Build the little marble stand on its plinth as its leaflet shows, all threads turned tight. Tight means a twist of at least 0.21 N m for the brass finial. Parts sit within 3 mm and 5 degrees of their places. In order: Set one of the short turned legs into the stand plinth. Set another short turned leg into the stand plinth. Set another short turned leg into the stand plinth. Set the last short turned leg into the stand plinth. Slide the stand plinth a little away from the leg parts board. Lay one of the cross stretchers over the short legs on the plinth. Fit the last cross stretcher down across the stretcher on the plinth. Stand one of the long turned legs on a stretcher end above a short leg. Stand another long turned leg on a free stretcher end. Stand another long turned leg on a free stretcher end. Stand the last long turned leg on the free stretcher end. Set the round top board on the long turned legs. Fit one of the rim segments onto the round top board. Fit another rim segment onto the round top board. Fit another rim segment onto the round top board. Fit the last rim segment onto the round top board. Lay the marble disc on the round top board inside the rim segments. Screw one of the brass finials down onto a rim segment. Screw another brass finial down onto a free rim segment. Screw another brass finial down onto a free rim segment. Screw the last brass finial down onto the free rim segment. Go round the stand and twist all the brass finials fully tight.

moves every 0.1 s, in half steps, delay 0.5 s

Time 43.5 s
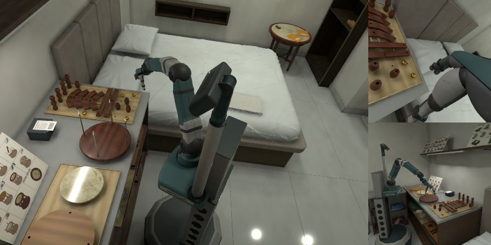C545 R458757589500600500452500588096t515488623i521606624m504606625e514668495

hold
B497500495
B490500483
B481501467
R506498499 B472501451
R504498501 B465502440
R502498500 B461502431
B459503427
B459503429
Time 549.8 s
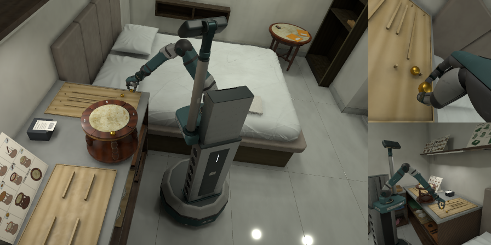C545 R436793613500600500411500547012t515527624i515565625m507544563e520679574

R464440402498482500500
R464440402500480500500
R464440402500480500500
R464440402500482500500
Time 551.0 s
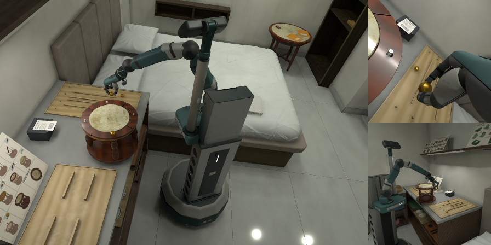C545 R415754553500600500400500505012t515527624i515564625m507545563e526670551

R463468392500482500500
R463476390500482502500
R463486390498484502500
R463494390498484500500
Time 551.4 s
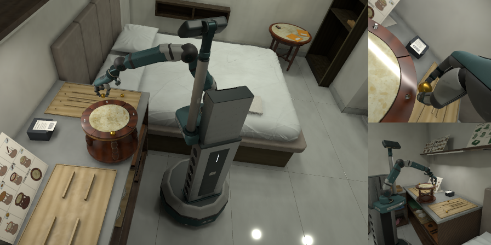C545 R408744535500600500400500494012t515527624i515564625m507545563e523672545

R466504402500486500500
R473514419500488500500
R485520448498494502500
R495522476498498502500
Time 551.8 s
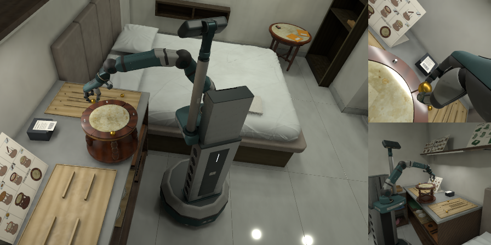C545 R401739513500600500402500482012t515527624i515564625m507545563e515679538

R501516494
hold
hold
hold
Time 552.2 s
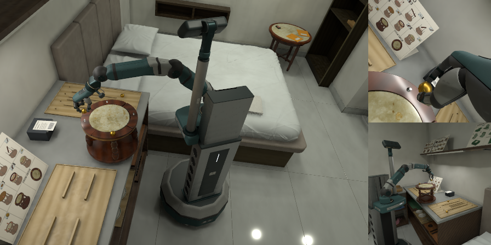C545 R395742497501600500404501474012t515527624i515564625m507545563e507688531

R500500502
hold
hold
hold
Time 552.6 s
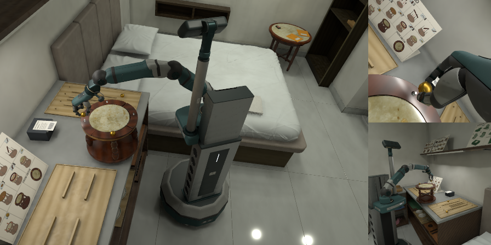C545 R395744496500600500404500473012t515527624i515564625m507545563e507688531

hold
R500500502
R500504500
R502508500
R502512500
R502510500
R502510500
R502512500
R502512500
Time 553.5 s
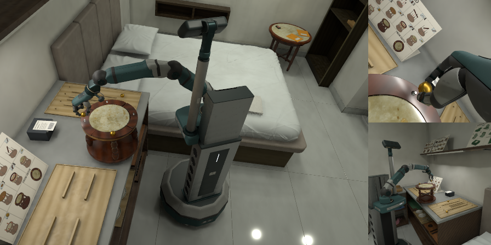C545 R395745496500600500404500474012t515527624i515564625m507545563e507688531

R500510500
R500510500
R500510500
R500510500
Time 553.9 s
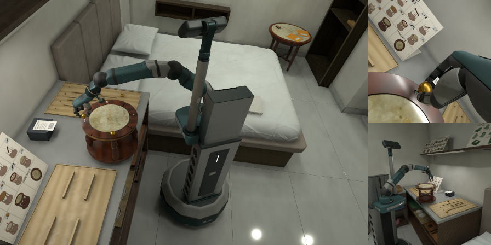C545 R395747496500600500404500474012t515527624i515564625m507545563e507688531

R500508500
R502508500
R502508500
R500506500
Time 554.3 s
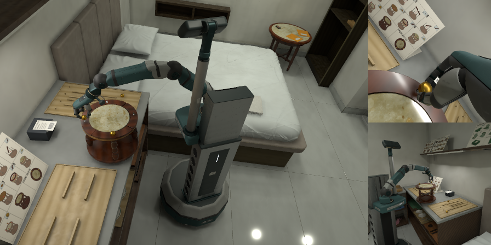C545 R395750496500600500404500473012t515527624i515564625m507545563e507688531

R500504502
hold
R500500500
hold
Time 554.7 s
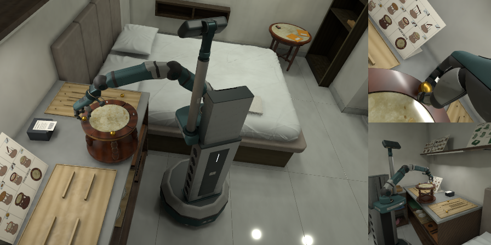C545 R395752496500600500404500473012t515527624i515565625m507545563e507688531

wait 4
R502500502t500509498i501492498
R504500501t500503499i500498499
R506502503t500498500i500501500
R508502503t500496500i500502500
R509500505t500493500i500503500m500500501
R509500505502500498500t500488500i500511500m500499505
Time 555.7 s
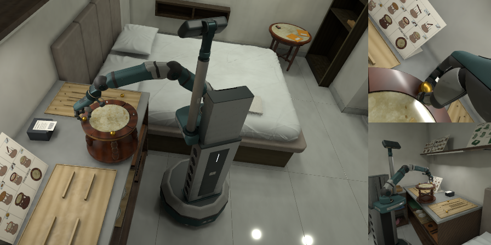C545 R395752496500600500404500473012t515527624i515564625m507545563e507688531

R509502505i501512499m500499506
R508502503i501510499m500500506
R508498503i500503500m500500506
R508498503i500499500m500500505
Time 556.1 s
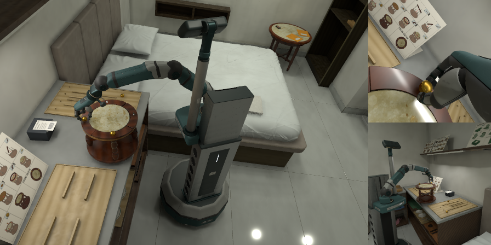C545 R396752496500600500404500473017t515525624i515570626m507545563e508687531

R508500503i499497500m500500504
R508502503500500498500i500498500
R508500503i500497500
Ri500495500
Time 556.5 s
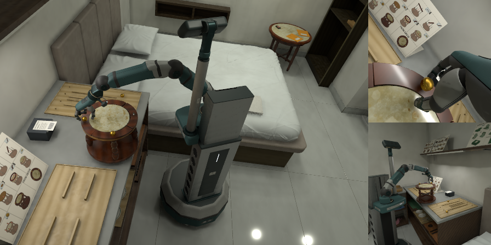C545 R398752497501600500404501473033t515515624i516582625m507544569e509686531

R505500509500502500500
R504500518i500492500
R509500523500502498500i500491500
R513500520500502498500i501490500
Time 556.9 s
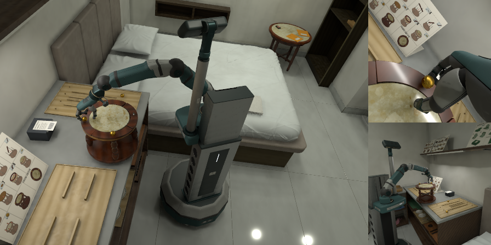C545 R399752497501600500404501473034t515514624i515583625m507544574e510685532

R518500514i501489500
R521500507500500500500i502489500
R522498499i502490500
R523498491500498500500i502492500
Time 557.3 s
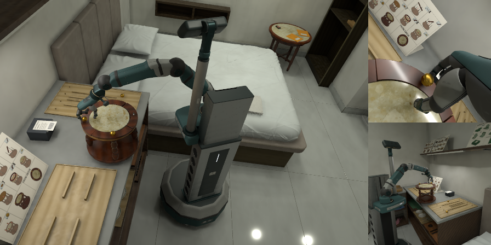C545 R400752499501600500403501474035t515514624i515584625m507544574e511684533

R520498483500496500500
R515500478i502499500
R507502477500496500500i501503500
R501502476500496498500i500506500
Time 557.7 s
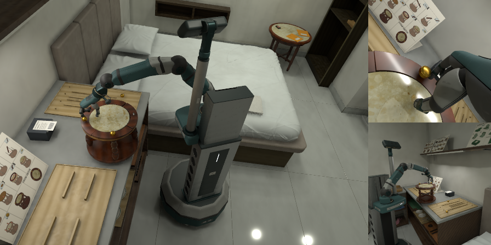C545 R403752503501600500403501476032t515514624i514578625m507544574e514681534

R495502476502496498500i500508500
R489502479i499510501
R484502486500498500500i499511501
R481502493i499513501
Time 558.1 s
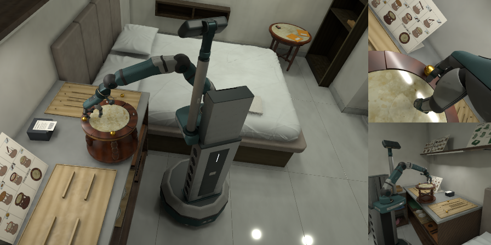C545 R406752500501600500403501474027t515514624i516570625m507544574e516679533

R476502501i498514500
R477502509500502500500i498513500
R480500517500504500500
R485500522i497504500
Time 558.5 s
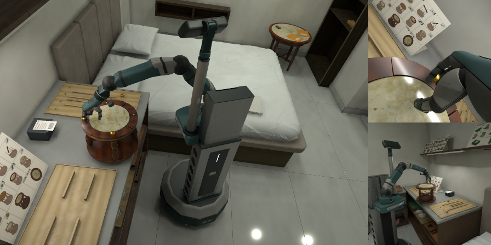C545 R405752495502600501404502472028t515514624i517571625m507544574e514681531

R493500523500504500500i498499500
R499498522500504500500i499496500
R505498522500504500500i500494500
R511500519i501493500
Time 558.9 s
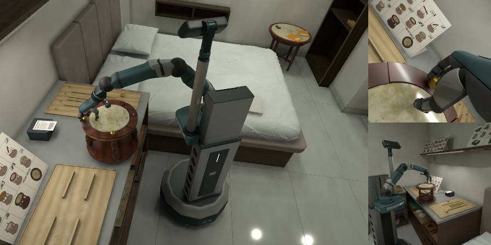C545 R401752495502600501404502472035t515514624i516585625m507544574e511684531

R516500514500502500500i501493500
R519500507i501493500
R520498499i502492500
R521498491500498500500i502492500
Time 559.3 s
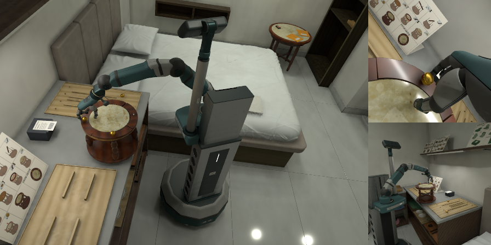C545 R400752500502600501403502474036t515514624i514586625m507544574e511684533

R518498485500496500500
R515500478
R508500473500494500500i502500500
R502502473
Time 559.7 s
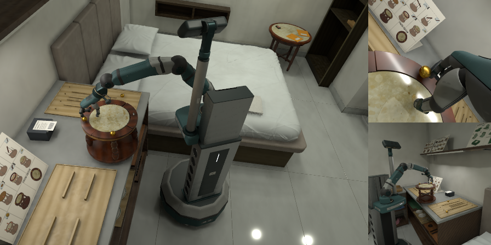C545 R403752503502600500403502476033t515514624i514581625m507544574e514681534

R495502476500496500500i501506501
R489502477500496500500i501508501
R483502482i500510501
R479502491i500511501
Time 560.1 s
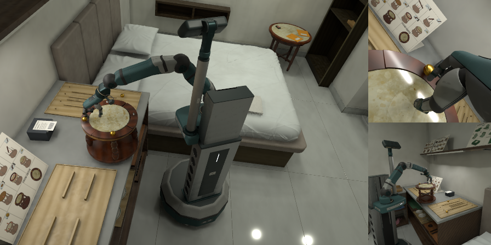C545 R406752500502600500403502474029t515514624i515573625m507544574e515679533

R478502501i499512500
R477502507500502500500i498511500
R480502515500504500500i498509500
R485500524
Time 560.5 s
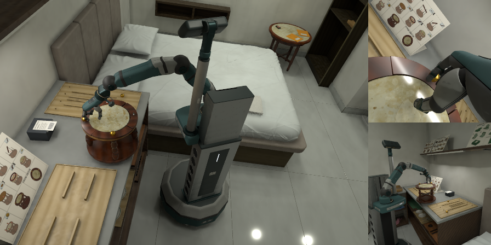C545 R406752496501600500404502472028t515514624i517572625m507544574e514681532

R491500525500504500500i498500500
R499498522500504500500i498496500
R505500520500504500500i498495500
R511498519i499493500
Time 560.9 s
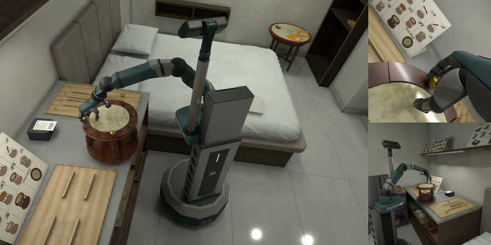C545 R401752496502600501404502472035t515514624i517585625m507544574e511684531

R516500514500502500500i500493500
R517500508i501493500
R512498502i502493500
Ri502494500
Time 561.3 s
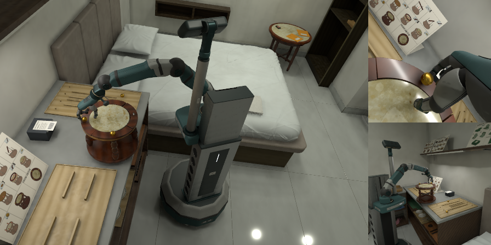C545 R400752500502600501403502474036t515514624i514587625m507544574e511684533

Ri502494500
hold
hold
hold
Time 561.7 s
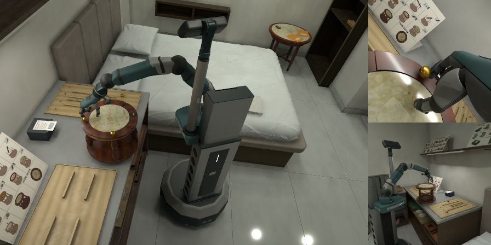C545 R403752503502600500403502476033t515514624i513582625m507544574e513681534

R511500492500498500500
R517500490i502498500
R520500483500496500500
R515500476i502500500
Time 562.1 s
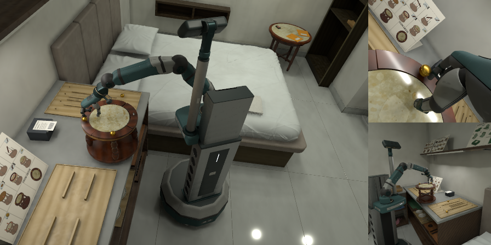C545 R403752503502600500403502476031t515514624i514578625m507544574e513681534

R508502473500494500500i502502500
R500502474i501505500
R495502475500496500500i501508500
R489502477500496500500i500510501
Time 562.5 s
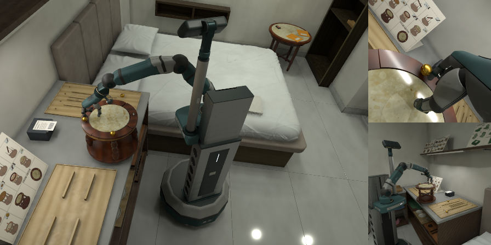C545 R405752502502600500403502475030t515514624i515575625m507544574e515679534

R483502482i500512501
R479502491i499512501
R476502499i498512501
R477502509500502500500i498510500
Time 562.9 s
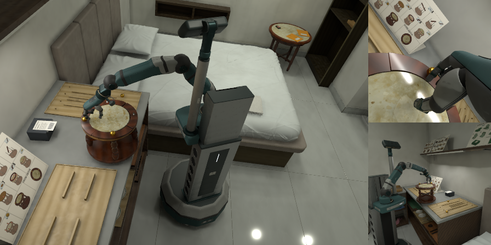C545 R407752498501600500404501473028t515514624i516571624m507544574e515680533

R482500515500504500500i498506500
R487500520
R491500523500504500500i498498500
R497500523500504500500i498496500
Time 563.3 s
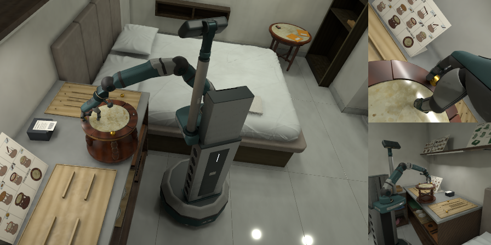C545 R404752495501600501404501471032t515514624i517579625m507544574e512683531

R505498522500504500500i499494500
R511498519i499493500
R516500514i500493500
R519500507i501493500
